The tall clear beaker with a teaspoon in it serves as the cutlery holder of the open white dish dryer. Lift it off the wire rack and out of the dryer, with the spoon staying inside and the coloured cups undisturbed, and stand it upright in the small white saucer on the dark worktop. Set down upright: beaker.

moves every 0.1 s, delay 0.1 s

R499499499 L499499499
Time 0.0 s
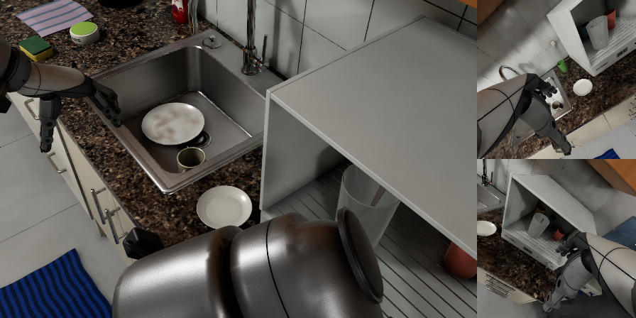C546 R514612302500600500580500560104t509490633i525612635m507613635r489613631e526593212 L435631394500600500420500440104t509510633i525388635m506387635r489387631e335595411

L504499496500499498500
L512499491499496496500
L521501486498493493500
L529503483497490489500
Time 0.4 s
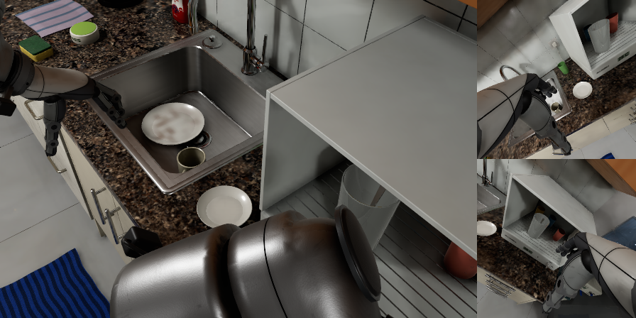C546 R513611302500600500580500560104t509490633i525612635m507613635r489613631e526593213 L439631392504600499423502436104t509510633i525388635m506387635r489387631e338597412

L533505482497488487500
L534506482497487486500
L534506482496488486500
L533508482496488487500
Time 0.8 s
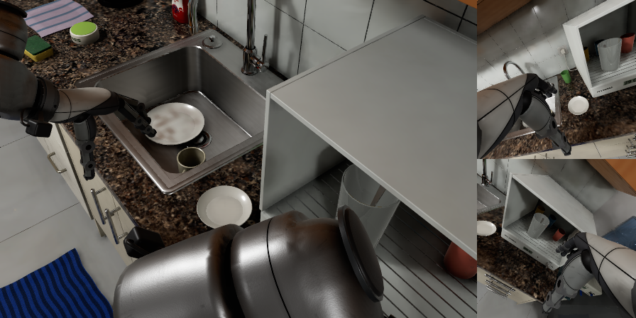C546 R514612302500600500580500560104t509490633i525612635m507613635r489613631e526593213 L454634385524597496437512423104t509510633i525388635m506387635r489387631e353605415

L533509483497487487500
L533510483497487486500
L533510483497488486500
L533511483497488486500
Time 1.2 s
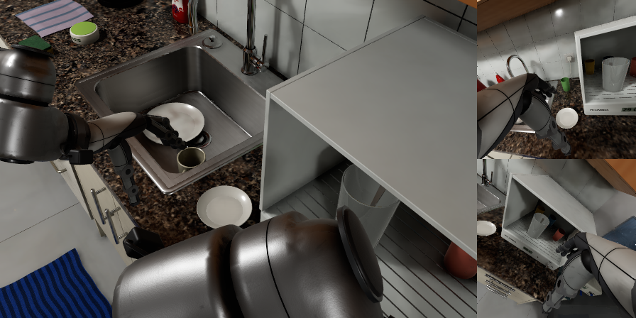C546 R514612302500600500580500560104t509490633i525612635m507613635r489613631e526593213 L470638378543590497456518412104t509510633i525388635m506387635r489387631e371615414

L533512484496487486500
L533512484496487487500e541512487
L533512485497487487500e541499487
L533512485497487486500e540497486
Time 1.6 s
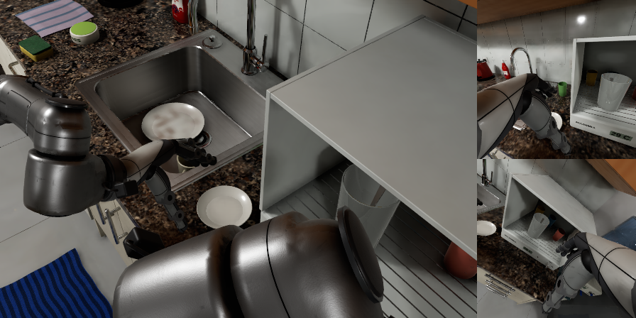C546 R514612302500600500580500560104t509490633i525612635m507613635r489613631e526593213 L486643371561580502477519404104t509510633i525388635m506387635r489387631e389623409

L534513486497488486500e540498483
L534513487497488487500e541494481
L534513488496488487500e542485479
L535513490496487487500e544477476
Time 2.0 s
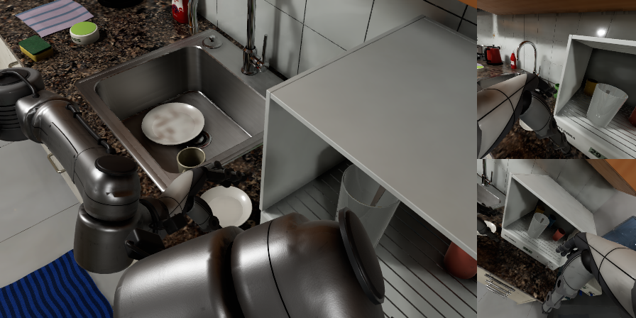C546 R514612302500600500580500560104t509490633i525612635m507613635r489613631e526593213 L504649365576564512502516401104t509510633i525388635m506387635r489387631e412619399

L535514492496487487500e544477472
L535513495496487486500e541483469
L535513500496488486500e536491468
R498499500 L534513504496488487500e531497469
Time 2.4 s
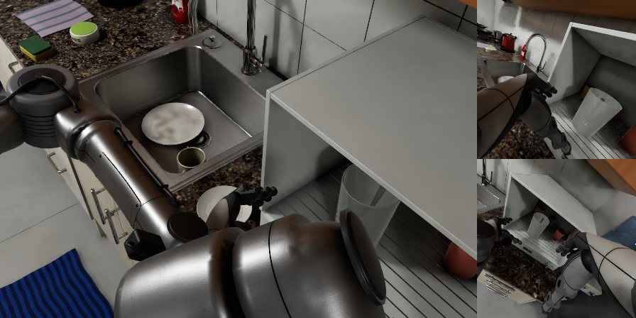C546 R514612301500600500580500560104t509490633i525612635m507613635r489613631e526593213 L519654363584550523521508403104t509510633i525388635m506387635r489387631e426613389

L527511508497490490500e524501473
L519508510498493493500e514502483
L510505509498496496500e507502491
hold
